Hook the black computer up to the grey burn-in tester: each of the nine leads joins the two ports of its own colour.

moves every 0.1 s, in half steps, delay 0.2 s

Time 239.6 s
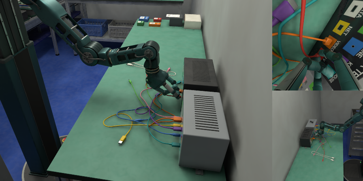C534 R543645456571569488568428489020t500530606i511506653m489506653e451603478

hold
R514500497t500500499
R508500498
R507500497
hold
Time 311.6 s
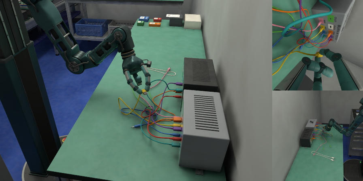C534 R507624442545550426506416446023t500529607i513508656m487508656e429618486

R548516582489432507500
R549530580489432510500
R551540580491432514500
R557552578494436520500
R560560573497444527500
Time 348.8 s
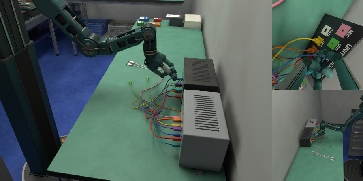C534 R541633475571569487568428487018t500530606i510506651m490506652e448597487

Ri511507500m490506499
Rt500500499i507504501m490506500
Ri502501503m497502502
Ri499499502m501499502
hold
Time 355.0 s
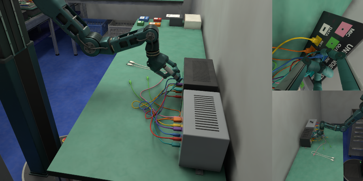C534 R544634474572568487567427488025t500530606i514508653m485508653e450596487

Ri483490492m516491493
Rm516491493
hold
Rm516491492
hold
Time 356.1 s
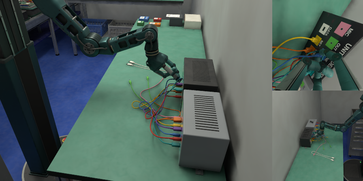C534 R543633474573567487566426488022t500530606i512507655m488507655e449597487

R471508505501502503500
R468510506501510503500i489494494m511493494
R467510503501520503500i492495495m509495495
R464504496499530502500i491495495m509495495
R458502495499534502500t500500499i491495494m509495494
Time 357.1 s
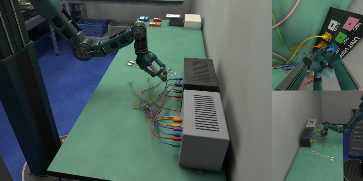C534 R530634474567568471562427473012t500530606i505503651m493504652e440603490

Rt500504506i499499501m502499500
R497500501t500508516i503502505m500500504
Rt500505525i509505509m488507509
R500500500t500501521i513508508m494504506
Rt500500509i504502503m499501502
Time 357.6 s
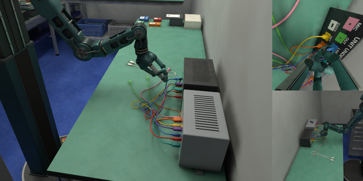C534 R529634474567568471562427473023t500537624i509505657m490506657e439603490

Rt500498504i502501501m502499500
Rt500501499i503502501m500500501
Rt500495504i500500497m501500497
Rt500488508i500500483m503498482
Rt500471516i501500465m499500462
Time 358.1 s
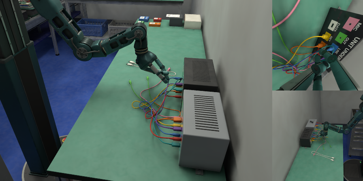C534 R530634474567568471562427473025t500535635i510506659m486508660e440603490

Rt500469515i509505459m494504458
Rt500478510i508505474m491505471
Rt500480511i503502485m500500482
Rt500492503i503502497m498501496
Rt500497502i502501496m498501498
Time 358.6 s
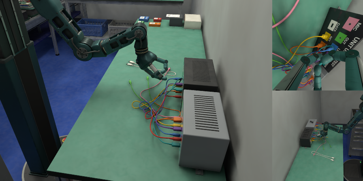C534 R530634474567568471562427473010t500504651i515509618m484509616e440603490

R502500497500498500500t500498501m498501499
R511500493500490500500i500500497
R520498487501482503500
R522498483501480503500
R523496486502480501500
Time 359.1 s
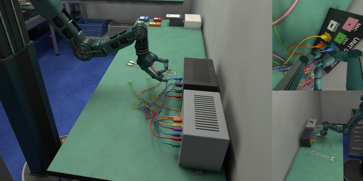C534 R532634473569569476565427477010t500500652i517510613m483510613e441602489

R523498486502480501500
R525498487499482502500
R531500489
R536500492500498500500
R534500495
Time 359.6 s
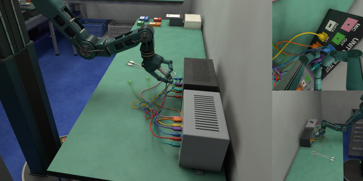C534 R539633469571570487569428488010t500500652i517510613m483510613e448597485

R527500495
R518500497
R513498499
R506500499
hold
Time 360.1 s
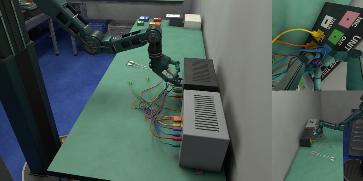C534 R546633468571570487568428487010t500500652i517510613m483510613e453592484

R500500500
hold
R500498500
R503494499
R506488499
R504484500
R502484501
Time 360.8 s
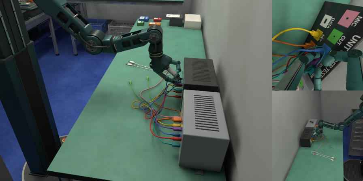C534 R547633468571569487568428487010t500500652i517510613m483510613e454592484

R501484506
R501484510
R503486514
R504488519t500502499
R505492522t500504499
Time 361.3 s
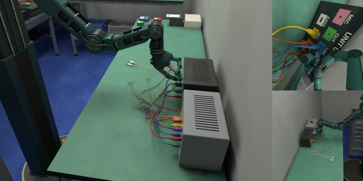C534 R547629469570570487569428487011t500498653i517510613m483510613e455591484

R507494523t500505498
Rt500506497
Rt500507496
R504496512t500508496
hold
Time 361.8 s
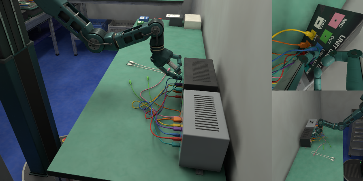C534 R547628472570570486569428487012t500497654i517510613m483510613e455591485

Rt500507496
R504496509
R502498501t500507496
R500502493
R499506487
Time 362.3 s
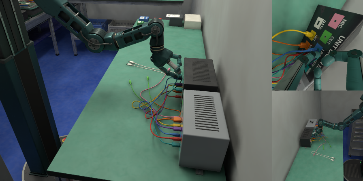C534 R547628472570570486569428487010t500500653i517510613m483510613e455591486

R495510485
R493514489t500503498
R491516492t500501499
R483512497t500499501
R476506501t500496502
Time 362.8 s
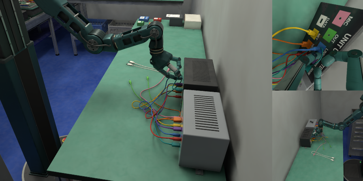C534 R546630469571569487568428488013t500505650i517510613m483510613e454592484

R470498507t500496502
R465490514
R464484520
R467484526t500499501
R481490519
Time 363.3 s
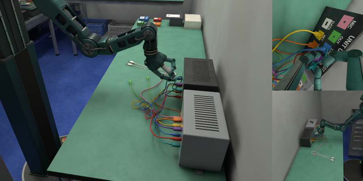C534 R538630471571569487568428487010t500501652i517510613m483510613e447598485

R494496506
hold
hold
R500500500
R499500502
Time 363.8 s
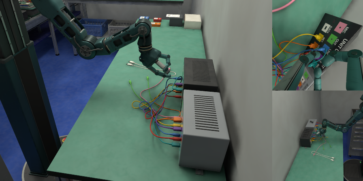C534 R535628474571569487568428487010t500500653i517510613m483510613e445599487

R497502508498500492500
R495504511498498485500
R493504515495498478500
R491504514495500471500
R489506510495500466500
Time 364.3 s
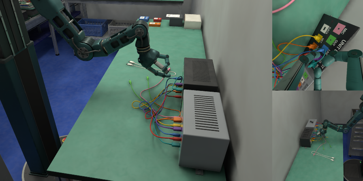C534 R534629476578562486561421490010t500500653i517510613m483510613e439603488

R490508508494500465500
R492510505492500464500
R494510501493500462500
R497510501495500464500
R497510501495500464500
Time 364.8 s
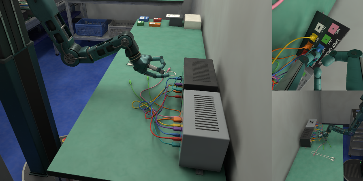C534 R533630477593532483532405495010t500500653i517510613m483510613e421611491

R498508499494500468500
R501508498495500471500
R504506498496500476500
R503506499496500483500
R503502499498500492500
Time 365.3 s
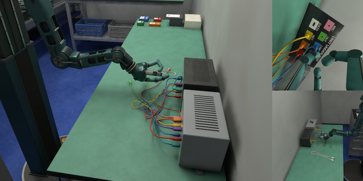C534 R533632477598504482504400499010t500500653i517510613m483510613e411614492

hold
hold
Rt500503497i492496503m508496503
Rt500491501i491495503m509495503
Rt500483503i491495503m509495503
Rt500483503i491495502m509495502
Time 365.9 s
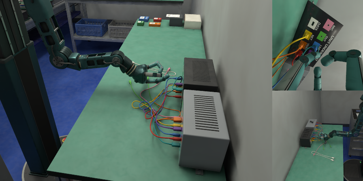C534 R533632477598500482500400500006t500501651i514508615m486508615e410614492

Rt500483502i491495502m509495502
Rt500491500i492496503m508496503
Rt500496499i493496503m507496503
Rt500502498i495497504m505497504
Rt500503497i496498504m504498504
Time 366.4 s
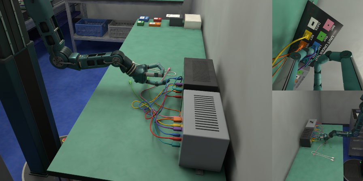C534 R533632477598500482500400500010t500478655i508505627m493504626e410614492

Rt500504497i497498505m502499505
Rt500504497i499499505m501499505
Rt500505496i500500506m500500506
Rt500504496i502501506m499501506
R507502497i503502506m497501506
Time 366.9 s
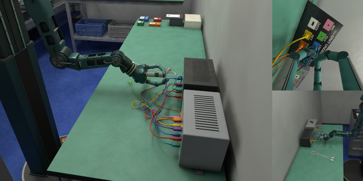C534 R533632477598500482500400500005t500484650i507504637m493504636e410614492

R515504495i504502506m496502506
R519506493i504502506m496502506
R517506492i504503506m496503506
R513506494i505503506m495503506
R509502496t500499501i505503506m495503506
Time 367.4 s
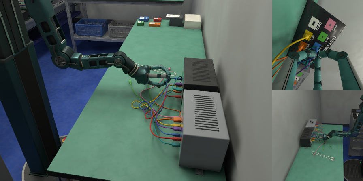C534 R536633476598500482500400500011t500487647i512507646m488507645e413613492

Rt500497503i504502504m495503505
Rt500495504
R500502500t500495504
hold
R503500499
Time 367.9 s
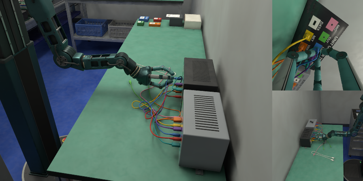C534 R538633475598500482500400500024t500482651i518511653m481511653e415613491

R511500497
R521500497
R525500497
R525500497
R519500496
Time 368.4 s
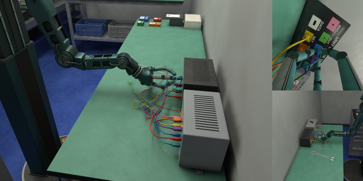C534 R542634475598500482500400500025t500480652i518511653m481511653e419612491

R511500497
R506500499
hold
hold
hold
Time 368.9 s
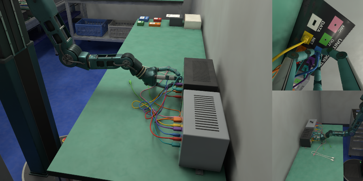C534 R545634474598500482500400500025t500480652i518511653m481511653e422611490

Rt500522494i484491495m515491496
Ri483490493m517490493
Ri483490493m517490493
Rt500523488i482490490m520489488
Rt500527484i482490488m520488487
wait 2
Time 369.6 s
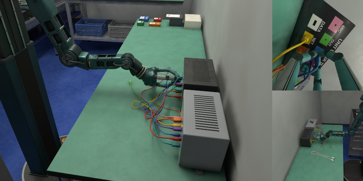C534 R545634474598500482500400500007t500491652i510506651m486508653e422611490

Rt500524485
Ri483491489m522487486
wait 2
R500498500
R496500502
R493500503
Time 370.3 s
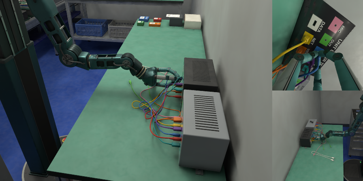C534 R545634474598500482500400500006t500493652i509505651m485508653e422611490

R492500502
R489500503
R488500504
R486500503
R483502504
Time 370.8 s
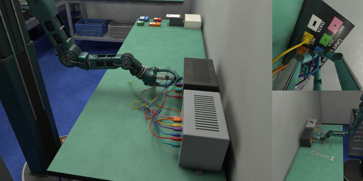C534 R544634474598500482500400500007t500493652i509505651m485509653e422611491

R486500503
R492502502
hold
R500502500500500500500
hold
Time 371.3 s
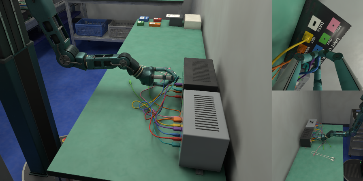C534 R541634475598500482500400500006t500493652i509505651m485509653e419612491

hold
hold
hold
R488500504501506503500
R474498507501512506500
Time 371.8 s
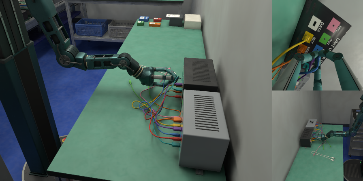C534 R541634475598500482500400500006t500493652i509505651m485509653e419612491

R465494514502520508500
R463492517503528511500
R462492519506532513500
R466494521508534514500
R471494520507534516500
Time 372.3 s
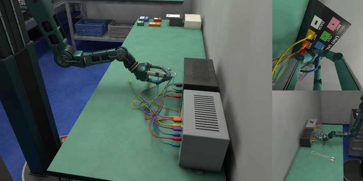C534 R532633478592509463509400496006t500493652i509505651m485509653e415613494

R477492518509532515500
R484492518510532514500
R490492515507530511500
R495494511505522508500
R497496505504514505500
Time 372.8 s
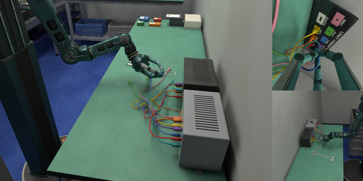C534 R526631482575524438519403485006t500493652i509505651m485509653e423611500

hold
R499500502
hold
hold
R502498504499490497500
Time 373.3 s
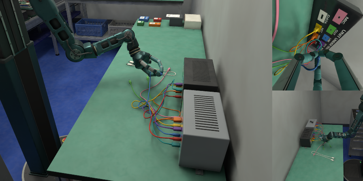C534 R525631483570527434520404482006t500494652i509505651m485509653e425610501

R504494509496480495500
R506494513494472494500
R514496516495466492500
R526500512495466492500
R537502505495468492500
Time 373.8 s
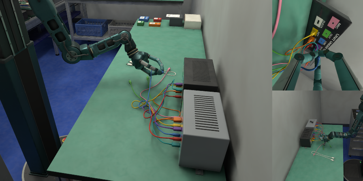C534 R527630486581523446519403487006t500494652i509505651m485509653e421611499

R545506495496470491500
R548506488496476491500
R542506479496482491500
R531508473498484492500
R519510467497488489500
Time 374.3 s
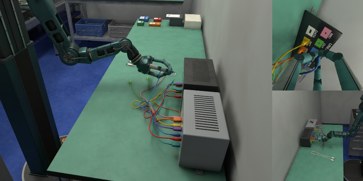C534 R539631485595513470512401496006t500494652i509505651m485509653e421611495

R507510467496490488500
R500514469497494486500
R497512475497498486500
R497510482498500492500
R497504489
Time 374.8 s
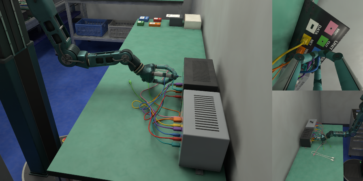C534 R542634477597500478500400500006t500494652i509505651m485509653e420612492

hold
R500500500
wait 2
R503500499
R508498498500502500500
R511498497
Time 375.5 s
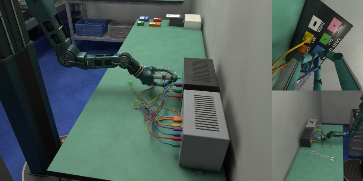C534 R541634475597499478499400500006t500494652i509505651m485509653e419612492

R508500498
R508502498
R508500498
hold
hold
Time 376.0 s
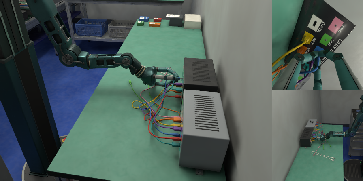C534 R544634475597499477499400500006t500494652i509505651m485509653e422611492

R508498498
R514498497
R515498498
R518498497
R519498496
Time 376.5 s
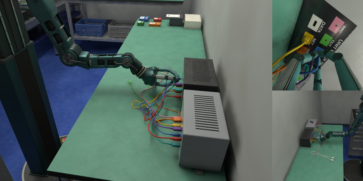C534 R545634475597500477499400500006t500494652i509505650m485509653e423611491

R521496497
R521496497
R522496495
R517496496
R513496499
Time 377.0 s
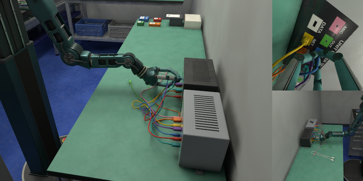C534 R546635475597500476500400500006t500494652i509505650m485509653e425610491

hold
R512496496
hold
hold
R514494497
R517494496
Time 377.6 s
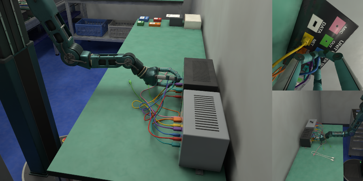C534 R546634475597500477500400500006t500494651i509505650m485509653e424610491

R522492495
R525492494
R529492495
R532492494
R530492493
R530492493
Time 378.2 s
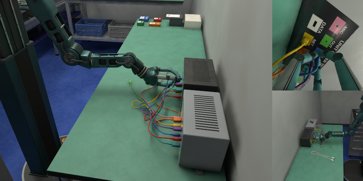C534 R546634475597500476500400500005t500494651i508505650m485509652e426610491

hold
hold
hold
hold
R515492495
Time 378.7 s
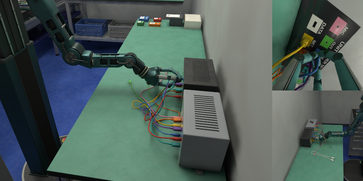C534 R547634475597500476500400500005t500495651i508505650m485509652e426609491

R509494496
R504496498
R501498498
R501498498
hold
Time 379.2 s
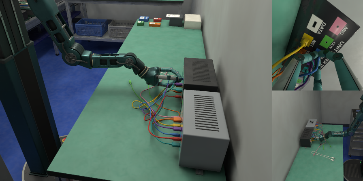C534 R547634475597500476500400500005t500495651i508505650m484509652e425610491

hold
Rt500491499i510506499m497502500
Rt500488497m496502500
Rt500488497i510506499m495503500
Rt500486497i511506500
Rt500489502i504502502m499500500
Rt500494504i501500503m501499500
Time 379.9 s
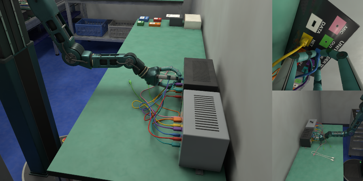C534 R547634474597499477499400500023t500483648i518510649m481511652e425610491

Rt500500504i498499503
hold
Ri498499501
hold
hold
